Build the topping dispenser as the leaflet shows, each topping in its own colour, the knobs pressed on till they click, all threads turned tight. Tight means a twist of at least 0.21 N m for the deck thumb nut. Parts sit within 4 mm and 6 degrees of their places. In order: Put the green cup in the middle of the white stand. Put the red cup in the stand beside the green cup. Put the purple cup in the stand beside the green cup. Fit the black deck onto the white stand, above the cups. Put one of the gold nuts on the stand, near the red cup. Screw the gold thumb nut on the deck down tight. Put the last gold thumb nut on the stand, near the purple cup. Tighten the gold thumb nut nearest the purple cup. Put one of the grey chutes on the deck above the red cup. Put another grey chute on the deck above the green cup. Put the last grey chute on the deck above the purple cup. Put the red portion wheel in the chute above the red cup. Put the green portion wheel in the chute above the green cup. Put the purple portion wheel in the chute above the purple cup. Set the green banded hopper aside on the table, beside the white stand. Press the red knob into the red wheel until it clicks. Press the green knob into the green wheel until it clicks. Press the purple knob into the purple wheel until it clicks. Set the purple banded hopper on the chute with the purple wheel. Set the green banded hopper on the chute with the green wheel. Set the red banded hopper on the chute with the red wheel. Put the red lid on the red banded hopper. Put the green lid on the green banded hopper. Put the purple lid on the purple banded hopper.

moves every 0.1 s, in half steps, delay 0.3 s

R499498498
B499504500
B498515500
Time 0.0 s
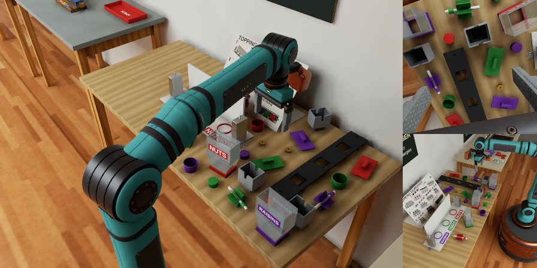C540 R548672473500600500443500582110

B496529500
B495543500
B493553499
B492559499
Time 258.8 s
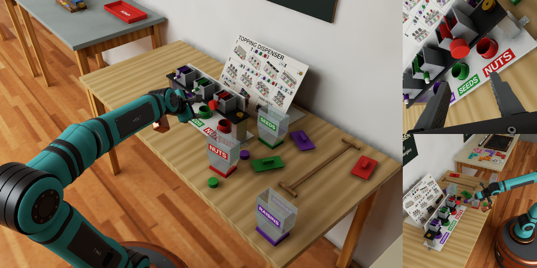C540 R489698528543562566533558425053

R484510445513516541500
R490512444511516542500
R495516446510516540500
R501518447509516541500
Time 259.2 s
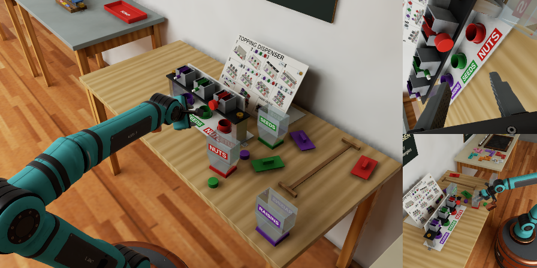C540 R485700518533565568509570429053

R506522449507518542500
R512522450507518542500
R516522455505518543500
R519524455504518541500
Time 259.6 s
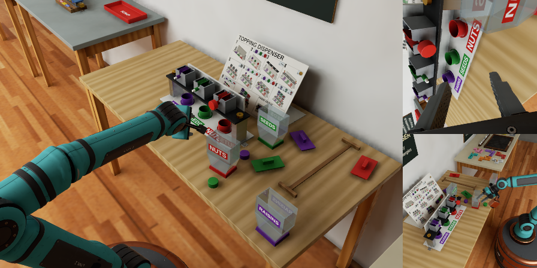C540 R485703508522568570484573434053

R523526458503518542500
R524528457503518542500
R526526461501518543500
R526526461500518541500
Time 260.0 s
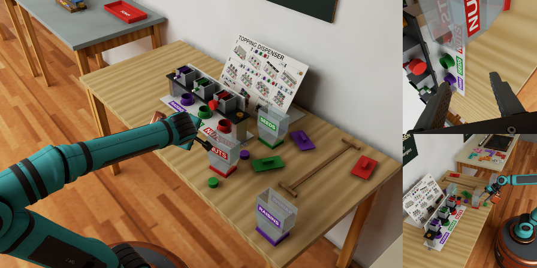C540 R488707500512570571458568440053

R527528462497518540500
R527530462497518540500
R528532464495518541500
R527534467495520541500
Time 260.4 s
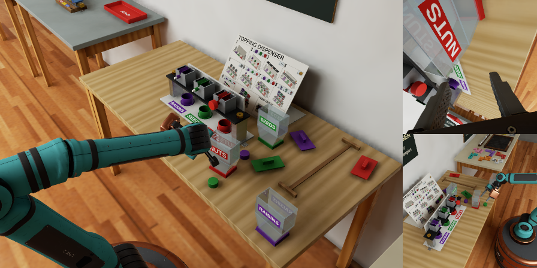C540 R492712493501571571435554447053

R527536469494520542500
R523540471493518541500
R521544472492518539500
R518550474492516536500
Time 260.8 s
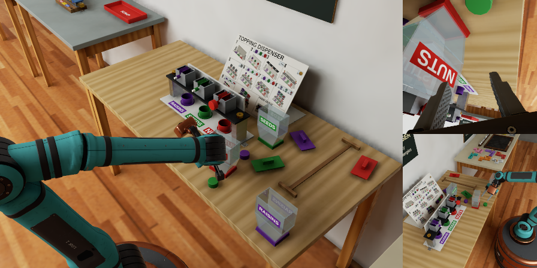C540 R498718486491571570418534454053

R514556479492514532500
R508560486494512526500
R505554493495508516500
R501542497
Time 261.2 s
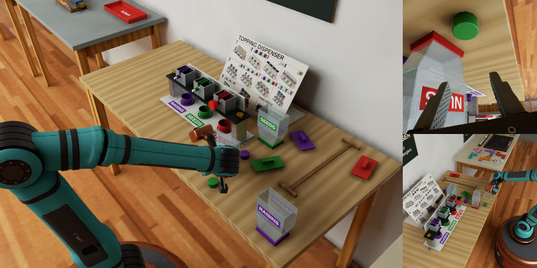C540 R501727482481571568408510463053

R499524498
hold
hold
hold
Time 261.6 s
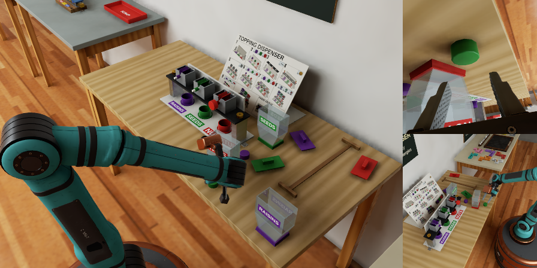C540 R503735480477570567406500467053

R499504498
R499514498
R499526498498500501500
R497534499
R497538499
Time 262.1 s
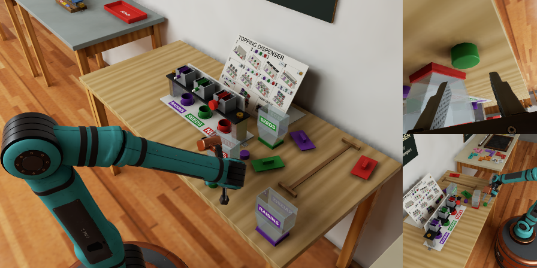C540 R503737480477571567406500467053

R499534498
R499524498
R500514500
hold
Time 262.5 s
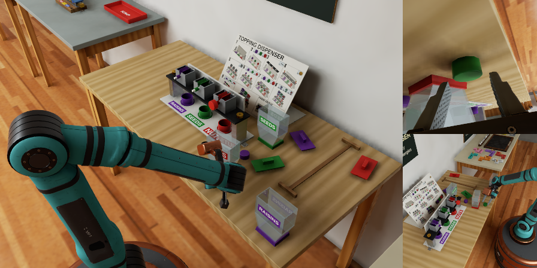C540 R502743480476571566406500467053

hold
hold
R499498498500500500460
R499498498500500500460
